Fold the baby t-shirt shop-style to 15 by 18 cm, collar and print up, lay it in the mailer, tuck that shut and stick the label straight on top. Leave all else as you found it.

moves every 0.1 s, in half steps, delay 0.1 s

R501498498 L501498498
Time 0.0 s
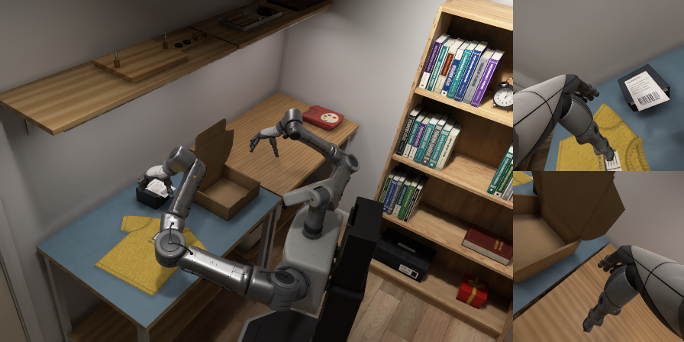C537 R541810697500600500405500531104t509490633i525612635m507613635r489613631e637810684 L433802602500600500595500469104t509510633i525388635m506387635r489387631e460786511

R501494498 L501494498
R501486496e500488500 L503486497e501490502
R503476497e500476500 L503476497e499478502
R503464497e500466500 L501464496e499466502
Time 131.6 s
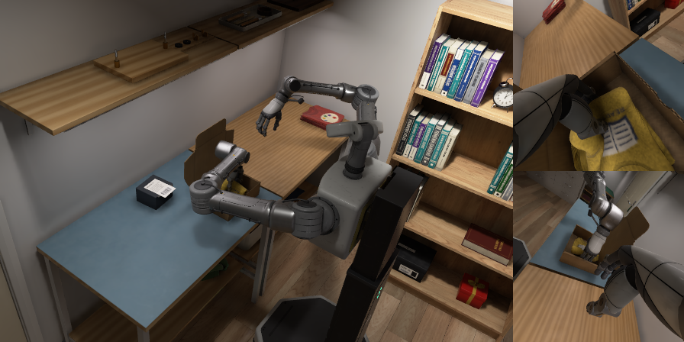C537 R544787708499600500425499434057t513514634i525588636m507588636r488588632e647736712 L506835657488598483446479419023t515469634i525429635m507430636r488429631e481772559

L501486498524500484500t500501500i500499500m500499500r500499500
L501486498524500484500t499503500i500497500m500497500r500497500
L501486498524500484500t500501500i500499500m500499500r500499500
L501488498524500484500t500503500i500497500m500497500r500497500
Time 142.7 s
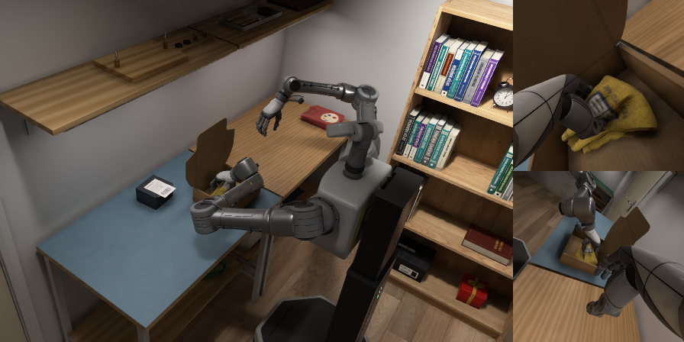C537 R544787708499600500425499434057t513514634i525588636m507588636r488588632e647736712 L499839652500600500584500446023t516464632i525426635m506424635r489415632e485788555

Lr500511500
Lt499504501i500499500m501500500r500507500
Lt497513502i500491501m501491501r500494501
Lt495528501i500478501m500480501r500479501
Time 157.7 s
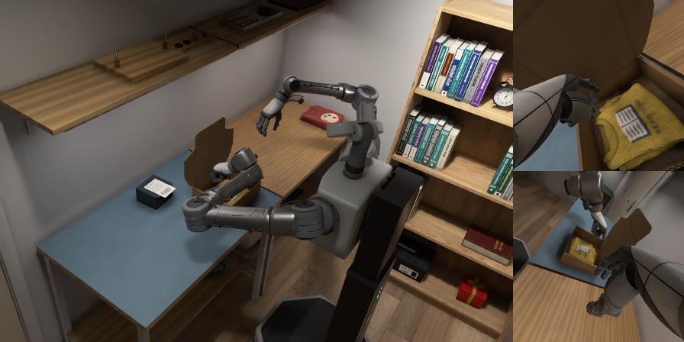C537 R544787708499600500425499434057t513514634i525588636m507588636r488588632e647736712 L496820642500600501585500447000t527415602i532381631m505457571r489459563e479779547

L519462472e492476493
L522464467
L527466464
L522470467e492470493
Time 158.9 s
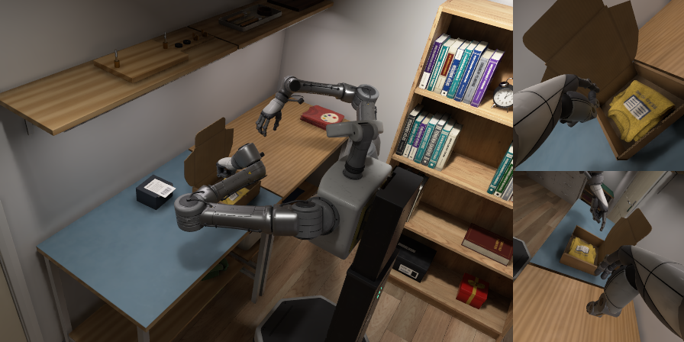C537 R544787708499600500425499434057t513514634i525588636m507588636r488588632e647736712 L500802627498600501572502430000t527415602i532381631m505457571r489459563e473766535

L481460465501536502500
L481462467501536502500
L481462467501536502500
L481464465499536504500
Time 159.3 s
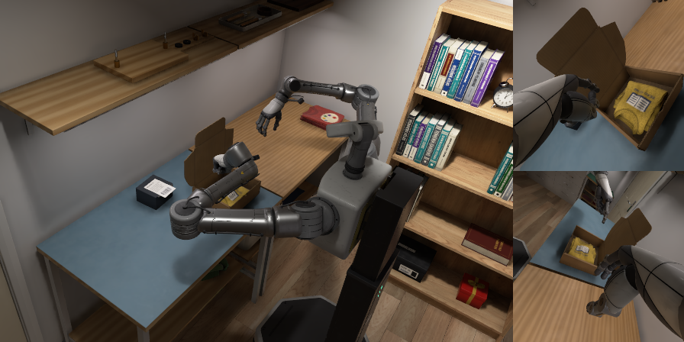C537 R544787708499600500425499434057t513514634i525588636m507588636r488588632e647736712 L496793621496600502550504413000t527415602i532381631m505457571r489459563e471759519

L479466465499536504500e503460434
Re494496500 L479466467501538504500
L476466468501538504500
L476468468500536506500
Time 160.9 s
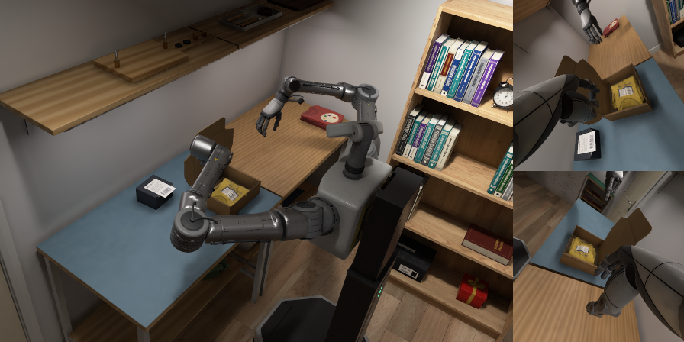C537 R544787708499600500425499434057t513514634i525588636m507588636r488588632e647735712 L481776603488599507476504403000t527416603i531381631m505457571r489460563e477741489

Lt484578530i495506503m501455561r499479559
Lt487571516i495505502m501431553r499441561
Lt492552500m501447525r499435538
Lt496525496m501474503r501455510
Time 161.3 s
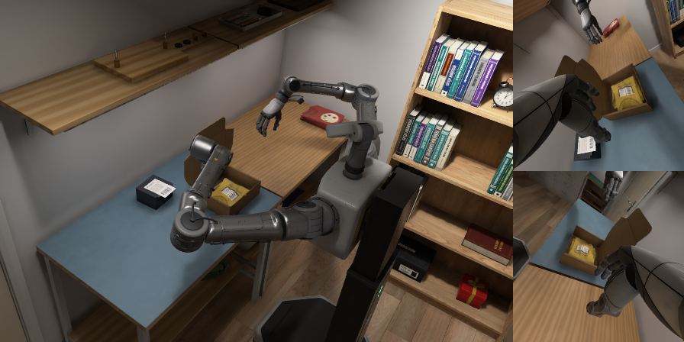C537 R544787708499600500425500434057t513514634i525588636m507588636r488588632e647735712 L481777603488599507476504403079t511492637i525387635m506407635r488425630e477741489

Lm500488499r501481499
Lr500487498
R496490493502494501500t500498500i500502500m500502500r500502500 L496496499500508500500t500499500i500503501m500496500r500493499
R489476482504482501500 L489490501498520501500
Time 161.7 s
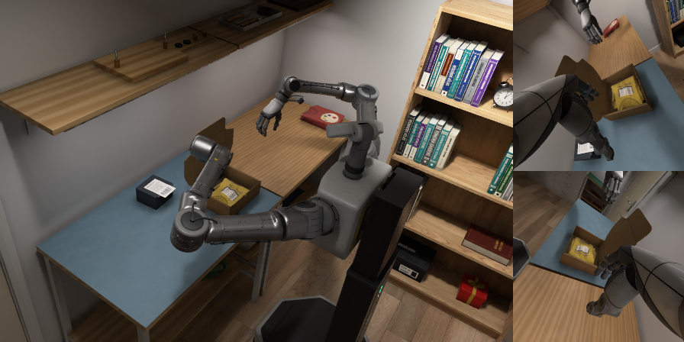C537 R544786708499600500426500433058t513514634i525588636m507588636r488588632e647735712 L481776603488599507474504403104t509509633i524388635m506388635r489389632e477741489

R480466475507474504500t500497500i500502500m500502500r500503500 L484486504496528505500t500497500i500504500m500504500r500502500
R476464474507472504500 L484484506496532505500t500495501i500503501m500502500
R476464476507472504500t500498500i500502500m500502500r500502500 L484484504496532505500t500498500i500501500r500500499
R478466477507470504500 L484484504496532505500t500498500i500503500m500503500r500502500
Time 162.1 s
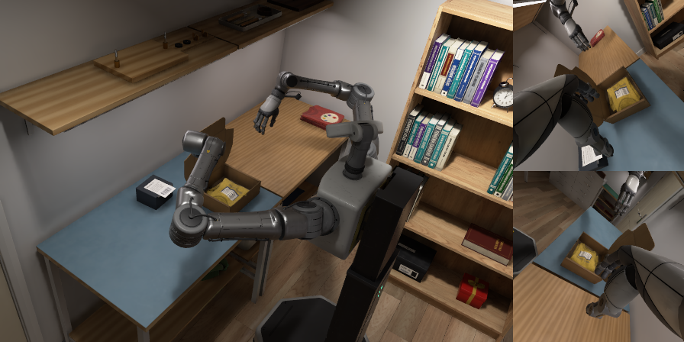C537 R539779703496600505441501419063t512511634i525590636m507590636r488591632e639735713 L478773605486599508453500412097t510505634i524392636m506391635r489391632e476741494

R479468479507470504500t500498500i500503500m500503500r500502500 L484484506496530505500t501497499m500505500r500504500
R477470481507472504500 L484486506497530503500t501497500i500503500m500505500r500505500
R476474482507472504500t500497500i500502500m500502500r500503500 L484488506497532503500t501496500i501504500m500505500r500505500
R476476482507472504500 L483490508496532505500t500495501i500502500m500502500r500504500
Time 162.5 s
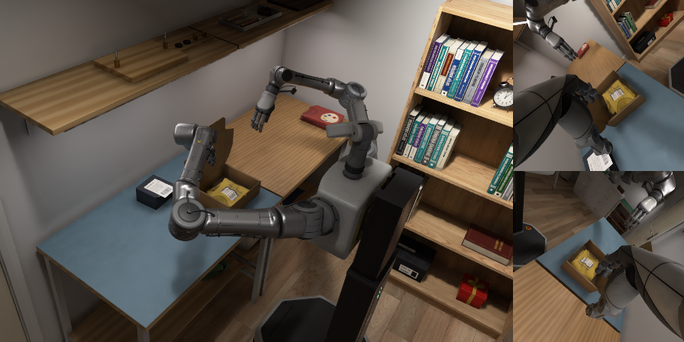C537 R535774700492599508457504410067t512510634i525593636m507593636r488593632e633735713 L474771606485599509437497423090t510502634i524395636m506396635r489395631e474741499

R475478484507472504500t500497500i500502500m500502500r500502500 L483490508498532506500t500485501i500507501m500504500r500505500
R477482487507472504500 L483490508498530506500t500498500i500501500r500502500
R478488489507472504500t500498500i500502500m500503500r500502500e451498496 L483492508496530505500t500499499i500503499m500505500r500504500e495494544
R477490493507472504500e454500495 L483496508496530505500i500501499r500504500
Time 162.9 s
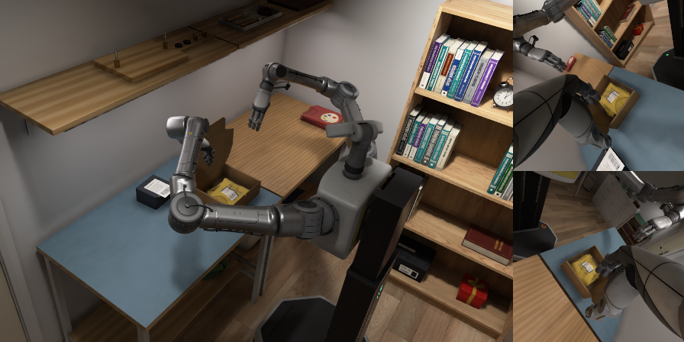C537 R529770698486598511477508403072t511507634i525595636m507595636r488595632e624735713 L470769608484598511420494440077t511493634i525400636m506400635r489399631e473742507

R476494495505472504500m500499500r501500500e450500493 L483496508496530505500t500499499i500503499m500504500r500504500
R476496495503470503500t500505500i499498500m500497500 L483498509498530506500t500495500i500503500m500502500
R476498497503472503500t500501500i500499500m500498500r500498500 L483498514501528504500t501489500i500506500m500504500r500502500
R473500498503472503500t500503500i500499500 L485498516501528504500t500498500i500502500m501500500r500502500
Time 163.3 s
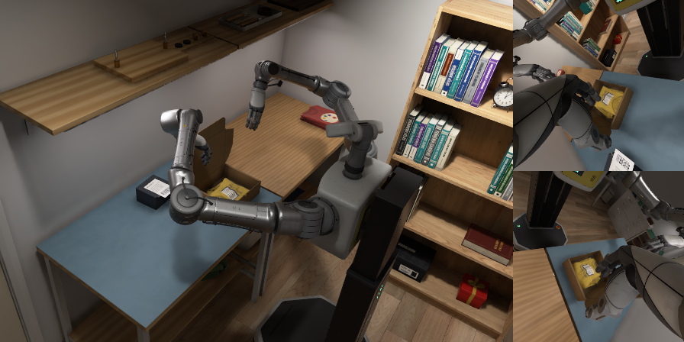C537 R523769697481598510501511401069t512509634i525594636m507594636r489596632e613735711 L465769611483598514408490462069t512490634i525405635m506405635r489404631e472741518

R473500498503472503500t500510499i500495499m500496499r500498500 L486500519501528504500t500495500i500504500m500502500r500503500
R473498498503472503500t500500499i500499500m500499500 L486500521503528503500t499504500i500501500r500502500
R473498500503472503500t500500499i500499500m500498500r500498500 L485498523503528503500t500501500i500502500m500503500r500502500
R470498502503472503500t499496500 L487498523501528504500
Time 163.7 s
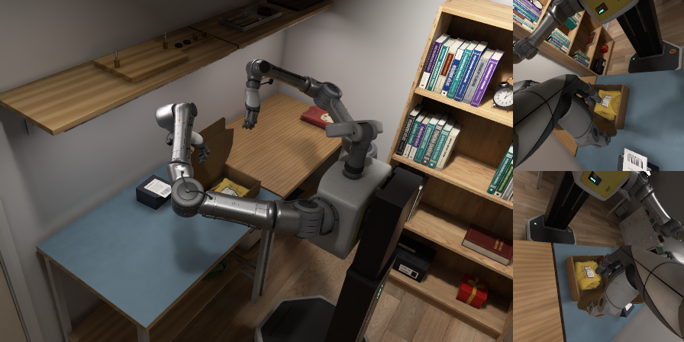C537 R516769697477597507521513403065t512511634i525593636m507592636r489594632e602736708 L462769616485597519402488482066t512490634i525408635m506407635r489407631e472742528

R470500502503472503500t500500501i500498500m500498500r500498500 L488498526501528504500t500499500i500502500m500502500r500502500
R470500504503472503500m500499500 L488500528501528504500
R470500504503472503500t500502500i500498500m500498500r500497500e440492472 L488500532501528504500r500503500e512486564
R470498504503472503500t500503500m500499500r500498500e443480468 L488500532503528505500t500495500i500503500m500501500r500502500e515474563
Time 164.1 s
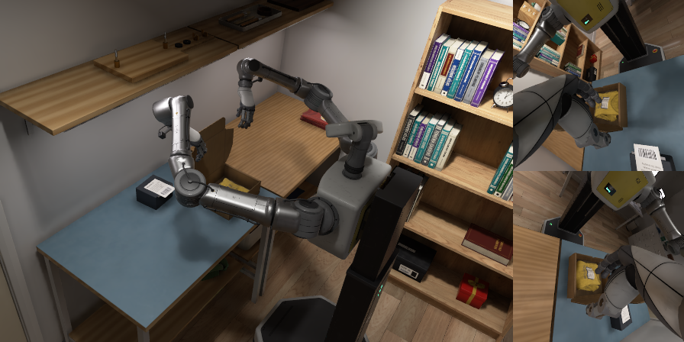C537 R509769698474596503541514410063t512511634i525591636m507591636r489591632e591736704 L459770623487597523401486503064t512489634i525409635m506409635r489409631e473740540

R469498505503472503500t500510499i500496500m500497499r500498500e442476464 L488500532503528505500t500499500i500502500e519468564
R469500507503472503500t500501500i500498500m500498500e439476461 L488500532503526505500t500498500r500501500e523470569
R475500505503478503500t500505500i500496500m500497500r500499500e450482466 L490498526501520504500m500503500r500501500e524476559
R489498503t499496500i500500499m500500501 L497498512501510502500
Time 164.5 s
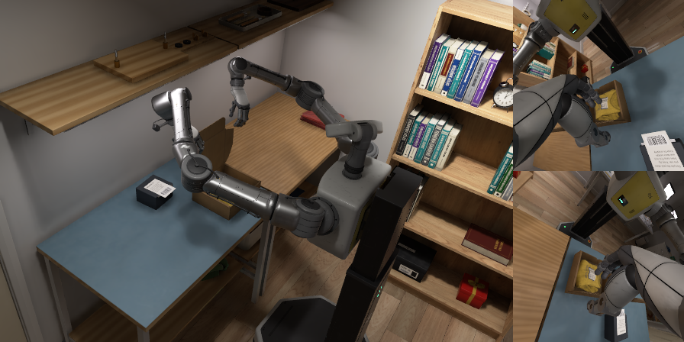C537 R503770699472596499556516419056t513516634i525588636m507588635r489590632e583731698 L456770629489596526403484520060t512487634i524411635m506409635r489410631e476735549

Rm500501500 Lm500502500
Ri500502500m500501500 L504498495499500502500
hold
hold
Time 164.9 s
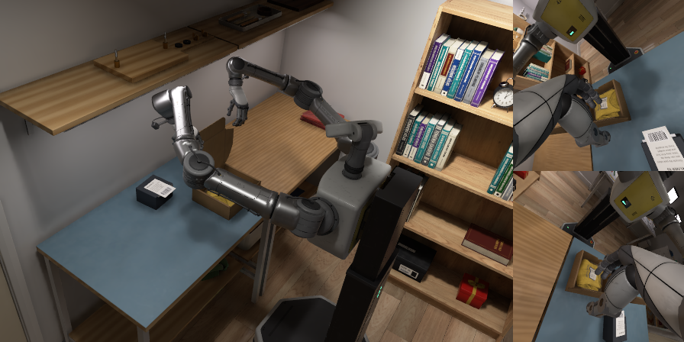C537 R502769700471596500558517420059t512513634i525589635m507588636r489589632e581730697 L456770630489596526404483523059t513486634i524411635m506412635r489411631e478733552

hold
hold
R503500497
hold
R505498497
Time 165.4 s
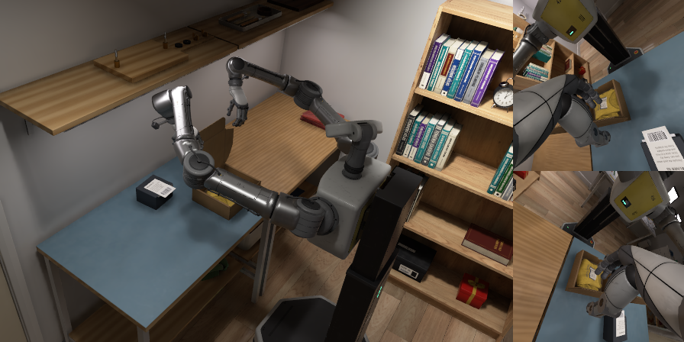C537 R502770700471596500558517420059t512513634i525589635m507588636r489589632e581730697 L456770630489596526404483523059t513486634i524411635m506412635r489411631e478733552

hold
hold
R499516496t500502500i500498500m500498500r500498500 L504514499t500499500i500502500m500502500r500502500
R498532493t500503500m500499500r500495500 L506532502t500497500m500501500r500505500
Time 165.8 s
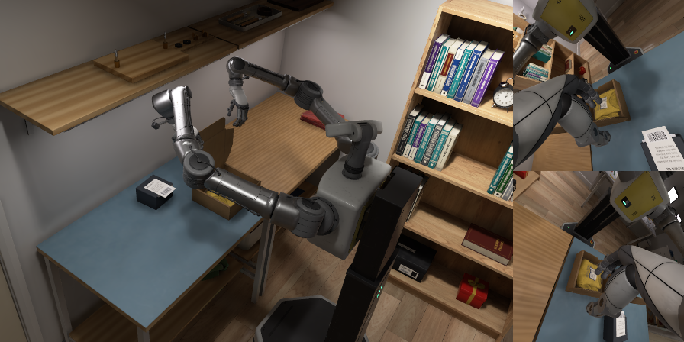C537 R502770700471596500558517420059t512513634i525589635m507588636r489589632e581730697 L456770630489596526404483523059t513486634i524411635m506412635r489411631e478733552

R498540491t500508500i500496500m500498500 L505542504t500493500i500504500m500502500
R498540493t500502500i500498500m500497500r500498500 L505540504t500498500i500502500m500502500r500502500
R500538494t501504500i500495500m500495500r500497500 L506538502502500499500t501496500i500505500m500505500r500503500
R500538492i500498500m500499500r500495500 L506538502t501497500i500505500m500505500r500505500
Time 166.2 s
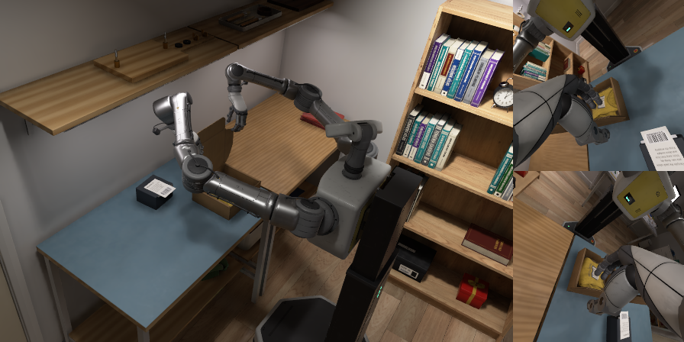C537 R501779699471596500558517420051t513518634i525585635m507585636r489585632e581736698 L456779631489596526404483523051t513482634i524415635m506414635r489415631e476740551

R498538491t500507499i500496499m500499499 L506538502m500505500
R498536491t500501500i500498500m500497500r500498500e489516495 L508536502t501497500i500504500m500505500r500505500e498516506
R502522492t500503500i500495500m500495500r500496500 L506522500t500497500i500504500m500505500r500505500
Rt500503500r500494500 L507506496t500497500i500504500m500505500r500505500
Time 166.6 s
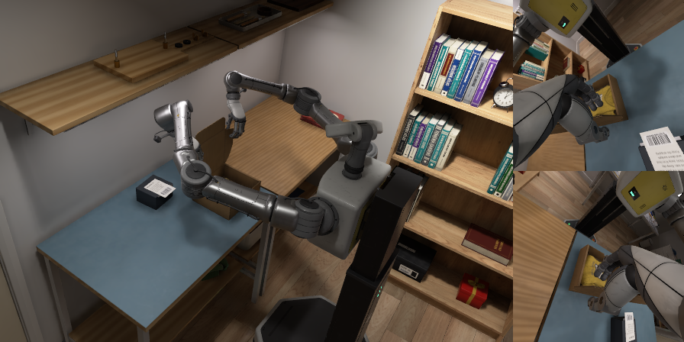C537 R501787698471596500558517420043t514522634i525581635m507582635r489580632e582739699 L457787632490596527404483522041t514478634i524421635m506421635r489421631e476743550

R508496494i500495500m500495500 L508498494t501497500i500504500m500505500r500505500
R508496494t501503500i500495500m500495500r500494500 L508496494t501497500i500504500m500505500r500505500
R506498493t500503500m500495500r500494500 Lt501497500i500504500m500505500r500505500
R504498493500498500500i500495500m500495500r500494500 L506498495t501497500i500504500m500505500r500505500
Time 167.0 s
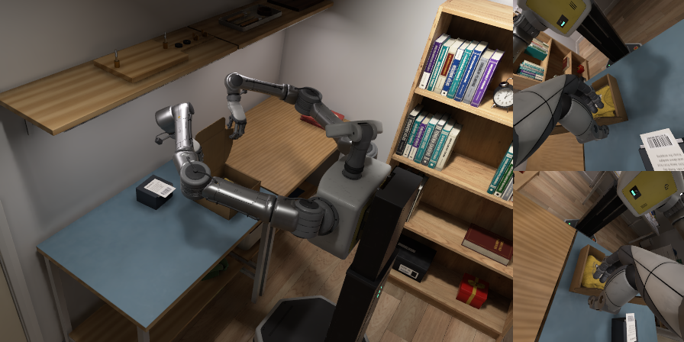C537 R502787697471596500558517420035t514525634i525576635m506577635r489574632e583739700 L458787632489596527404483522033t514475634i524425635m506426635r489427631e476743549

R506498493t501503500i500495500m500495500r500494500 L507498496t501497500i500504500m500505500r500505500
Rt501503500i500495500m500495500r500494500 L508498494t501497500i500504500m500505500r500505500
R506498493t501504500i500495500m500495500r500494500 L508498494t501496500i500504500m500505500r500505500
R506498493i500495500m500495500r500494500 L507498496i500504500m500505500r500505500
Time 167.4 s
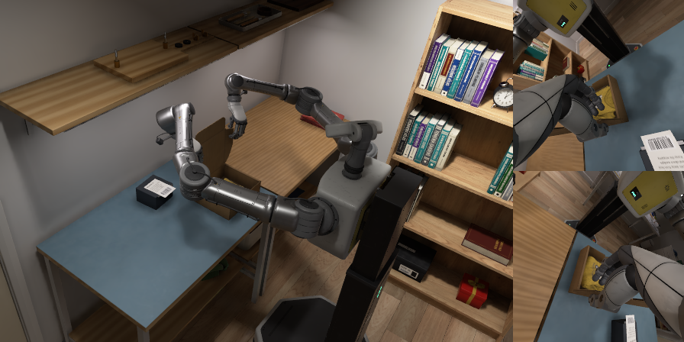C537 R502787696471596500558517421024t515529634i525569635m506570635r489565632e584739700 L459787631490596527404483522023t515471634i524431635m506434635r489434631e475743548

R506498493t501504500i500495500m500495500r500494500 L507498496t501496500i500504500m500505500r500505500
R506498495t501504500i500495500m500495500r500494499 L507498496t501496500i500504500m500505500r500505500
R506496493t501504500i500495500m500495500r500495499 L506498495i500504500m500505500r500505500
R506496493t500499500i500495500m500495500r500499499 L506498495t500501500i500505500m500505500r500505500
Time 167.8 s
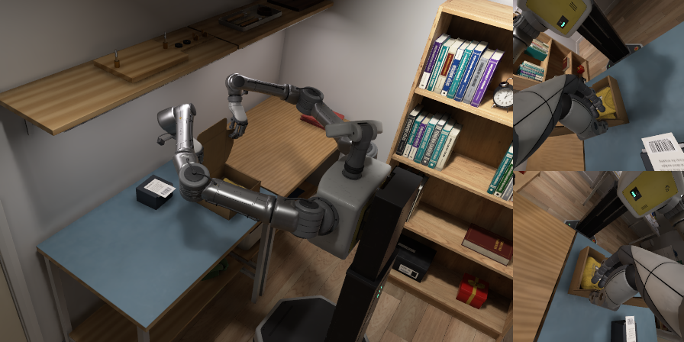C537 R503787695471596500559517421014t516533634i525563635m506563635r489559632e585739701 L461787631490596527404483522013t516467634i524436635m506440635r489440632e475743547

Ri500495500m500495500 Li500505500m500505500r500501500
Ri500495500m500495500 Li500505500
Rt500503500i500499500m500499500 Li500505500
Rt501508499i499497499m500499499 Lt500498500i500501500r500501499
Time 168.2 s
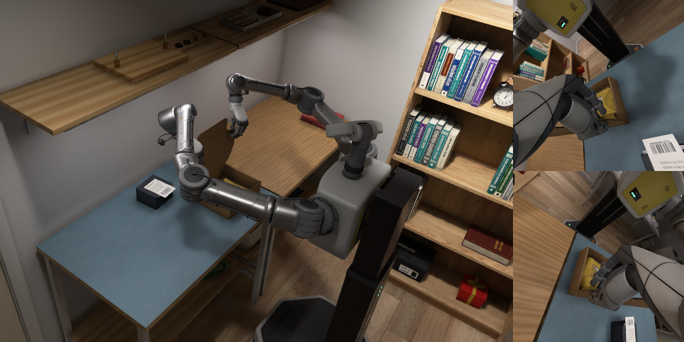C537 R504787695471596500559517421010t515531634i525558636m506558636r489558631e585739701 L461787630490596527404483522010t515469634i524441635m506445636r489442632e475744547

Rt501510498i499497498m500499499 Lt501493499i500502499m500502499r500502499
Rt501509498m500498499 Lt501491499i500503499
Rt500507498i500498499 Lm500503499
Rt500505499 Lm500504498
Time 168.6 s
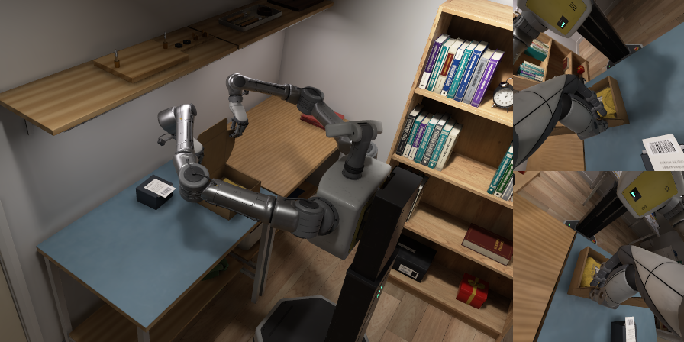C537 R504787695471596500559517421002t516537634i524554634m507557635r489559631e585739701 L461787630490596527404483522005t516466634i525444635m506446635r489442631e475744547

Rt500505499 Lt500493498i499502499m500505498
Rt500505499 L502498499t500493498
R506500495499508502500i500499500m500498499 L506498495502492501500t500493498
R512502493499520504500 L511498491503482503500t500494498
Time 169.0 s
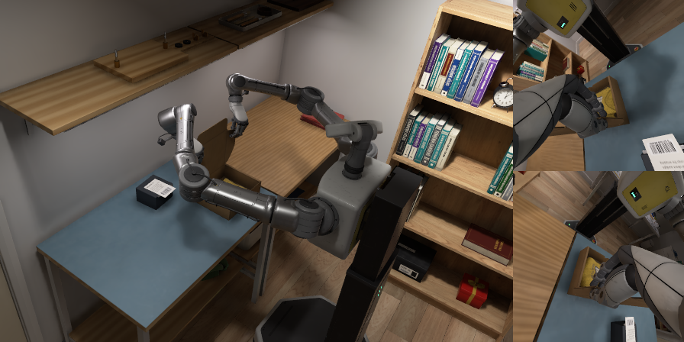C537 R504787695471596500557517420001t516537634i524553634m507557635r489559631e586739702 L461787630489596527404483521002t516465634i524447634m507446636r489442631e474744546

R517502491498526506500 L516500488505474504500t500494498
R516500488498528506500t500506499m500498500 L518500489506472502500
R514502488498530506500t500506498 L517500491508472500500
R515502486498530506500t500507498 L515500492508472500500t500492498
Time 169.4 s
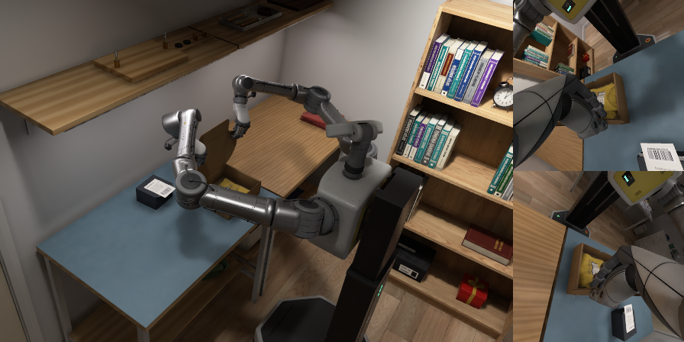C537 R506787693467594504542519411002t516536634i524553634m507557635r489561632e593740705 L464787629483594528402481504003t516466634i524447634m507446636r489441632e473744539

R515502486498528506500t501507498m500499499e540496514 L517500492508470500500
R513502485498528508500t501508498 L518500495508470500500
R511502484498528508500t501508498 L518500495508472500500
R511502483496528507500t501508498 L520500496509472498500e498500466
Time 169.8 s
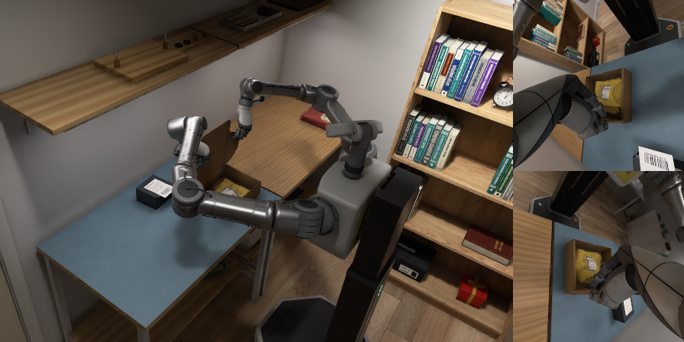C537 R508788690464593511522519404003t516535634i524553634m507557635r489561632e602739709 L467788628476593529404480483004t516467634i524447634m507446636r489440632e472745530

R510502482496528507500t501508498 L520500497509472498500
R508502481495528509500t501508498 L520500497509472498500
R508502481495528509500t501508498 L519502499509472498500
R507500483495526509500m499499500 L519502499511474499500
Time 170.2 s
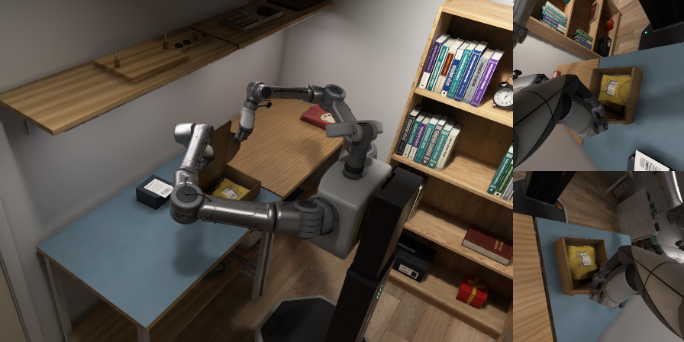C537 R510788687462591517498517402003t516536634i524553634m507557635r489561632e613739711 L471788628470591528410483460004t516467634i524447634m507446636r489440632e471745521

R505500483493526508500 L516502501511474499500
R505502483493528508500 L516500501511472499500
R505502483495528509500e524494503 L516500501511472499500
R505502483495526509500 L518502501511474499500
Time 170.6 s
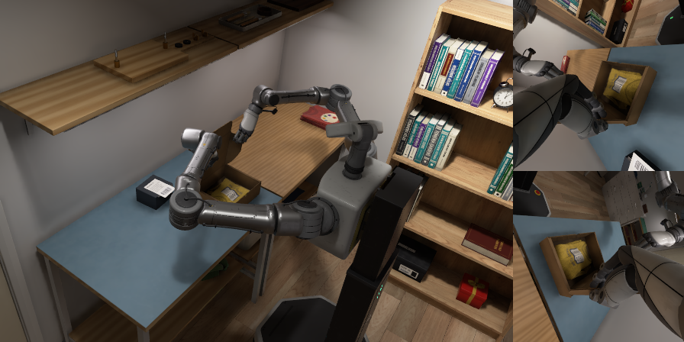C537 R511789684461590520480513403003t516536634i524553634m506557635r489561632e618739712 L473788628465589528418486444004t516467634i524447634m507446636r489440632e471746516

R503502482495526509500 L518502503511474497500
R501502482493526508500 L516502503511474497500
R501502484493526510500 L515502505511474497500t501491498m500503499r500504498
R501502484493526510500 L515502505511474497500e500510492
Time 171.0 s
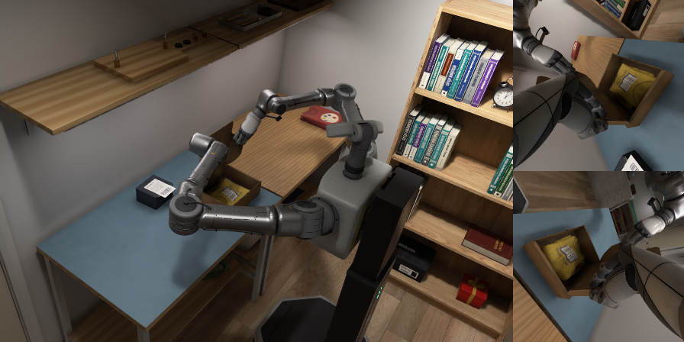C537 R511789681460588524461508408002t516536634i524553634m506557635r489561632e623738713 L476789629461588527431492429004t516467634i524447634m507447635r489441632e472747512

R501502482493526510500r500497499e506508500 L515502505513474498500r500503499e500518494
R501502484493524510500e510512503 L515502506513474498500t501491498m499503499
R498502485493524510500t501507498e510514503 L513502506513474498500
R498502485493526510500t501507498 L513502506513476498500
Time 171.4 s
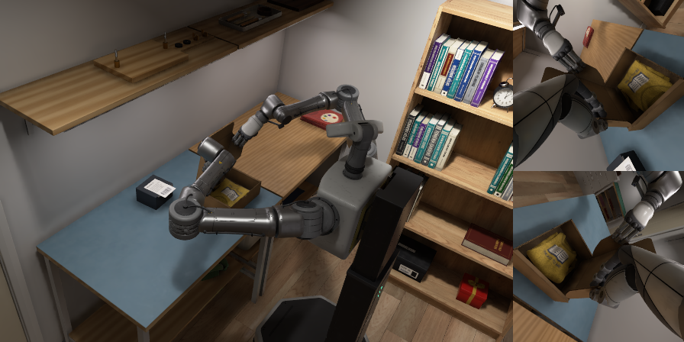C537 R511790678458587528443499418001t516537634i524553634m506557635r489560632e627739714 L479789631457586527448501415003t516466634i524447634m507446636r489441632e472752511

R498502485493526510500 L513502506514476496500
R496502484492524512500t501506498 L510500507514474496500
R497500489495518509500 L508502507511480497500m500504498
R500500494496510505500r500497499
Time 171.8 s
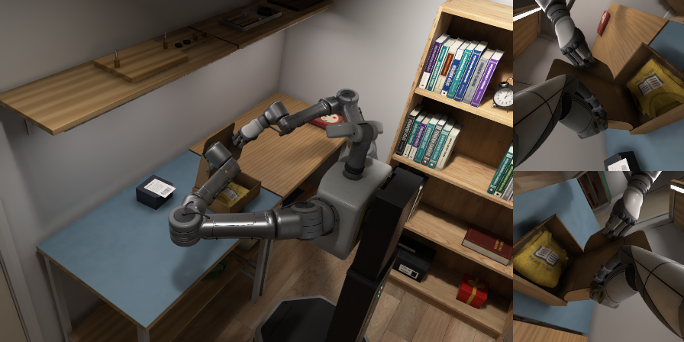C537 R510790675458585530430491429001t516537634i524553634m506557635r489560632e628746714 L482790632455585527462510408003t516466634i524447634m506446636r489441632e472760512

hold
Rt500506499
Rt500506499
R501502496501502502500t500506499 L503502497501500502500
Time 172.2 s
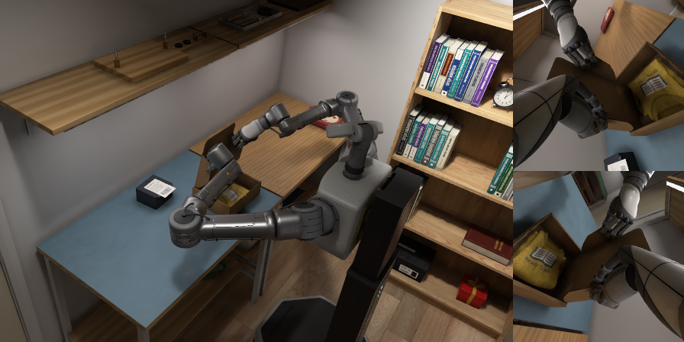C537 R510790675457585530429489430001t516537634i524553634m506557635r489560632e628747714 L482790632455585528463510408002t516465634i524447634m507447636r489441632e472761512

R505504491505504506500t500506498 L508504494503498505500
R508508488506504508500t500506498 L512508493504498507500
R508508486505504510500t500506498 L513510491506498508500
R511510484505506510500t500506499 L515510492507498511500
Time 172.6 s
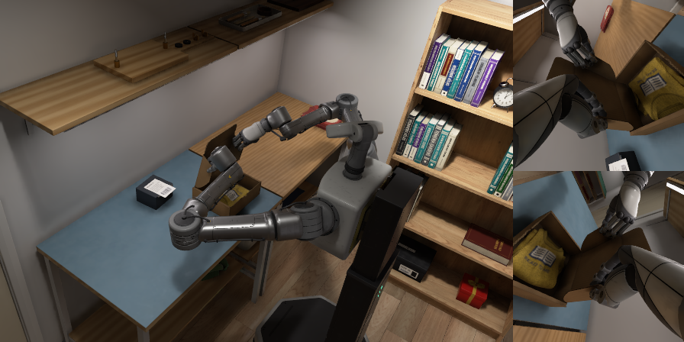C537 R511791674454582534428488431001t516537634i524553634m506557635r489560632e629750714 L483791632451582529463511408002t516465634i524447634m507447636r489442632e472763512

R511512484507506512500t500506499 L515512492509498511500
R511514483507504512500t500506499 L517514491509500511500
R513514483506506514500t500506498 L518516489509500511500
R513516483508506515500t500506498 L520518489511498514500
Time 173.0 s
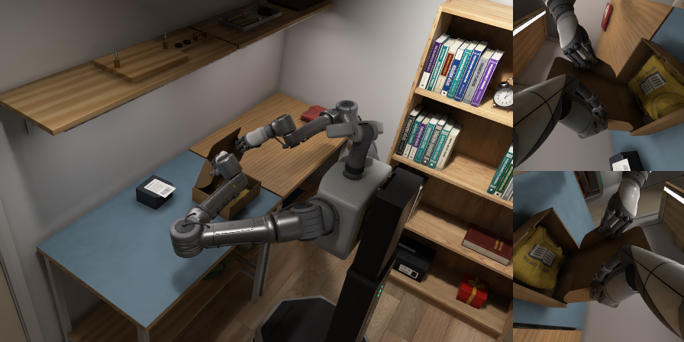C537 R513794671448576540427484434001t516538634i524553634m506556635r489559631e632761714 L487793630444575534463514408002t516465634i524447634m507447636r489442632e474772509

R514518481509506517500t500506498 L520520489510498515500
R514520479509504517500t500505499 L520522487512498516500
R514522481509504517500t500505499 L522524488514498517500
R514524481511504520500t500505499 L522526488513498519500
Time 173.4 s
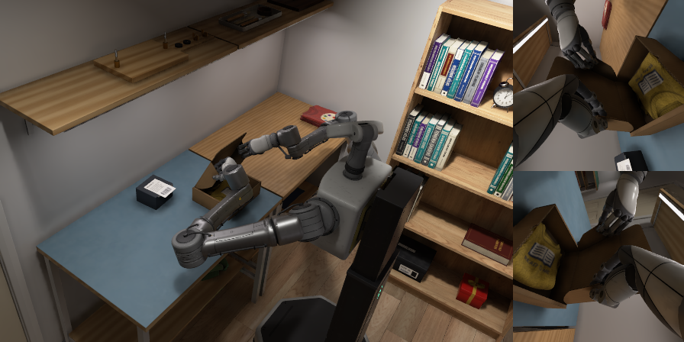C537 R516797668442567546426480435001t516538634i524553634m506556635r489558631e633770713 L490797628436567539462517409002t516465634i524447634m507447636r489442631e476780508

R514524481511504520500t500506498m500499499 L520528487513500519500r500502499
R516526482511504520500t500506498 L520530487513500519500m499504497
R515528484513502520500t500506498 L519530487513500519500
R517530486513500519500t500505498 L518530489513500519500m500504498
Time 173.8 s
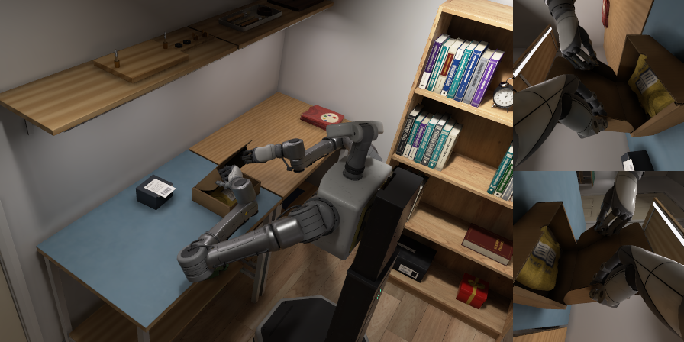C537 R519801665434555552428474436001t516538634i524553634m506556634r489558631e637786709 L494802626428554544460520410001t516465634i524447634m506447636r489443631e481794505

R517528486513500519500t500505498 L515530490513500519500
R514528488513500519500t500506499i499498500m500499500e529558467 L515530490511500518500e535550481
R512528489514500517500t500506499e529554467 L513530491512500516500e535544481
R509526490512500516500t500506499e527552464 L511528493512500516500t500494499r500501500
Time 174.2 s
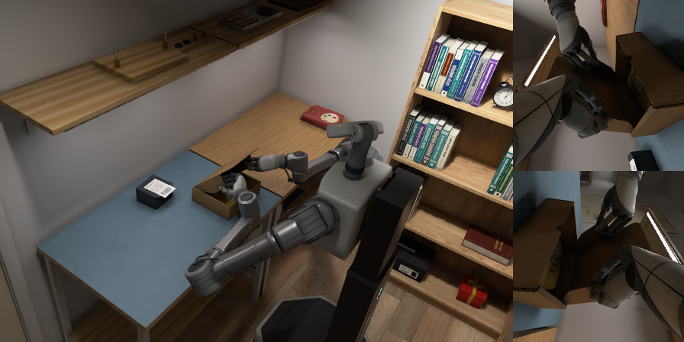C537 R522807663427539557432471433001t516538634i524553635m506556635r489558631e646802701 L497808624422539548457523413001t516465634i524447634m507447636r489443631e490808500

R509524492510500515500t500507498i500498499m500498500 L511526493510500515500
R509522492509500513500t500507498 L508524494509500513500
R508520494507500511500t500507498 L508522494509500511500t501493498
R506518495507500511500t500507498 L506520495507500511500t501493498m499504498
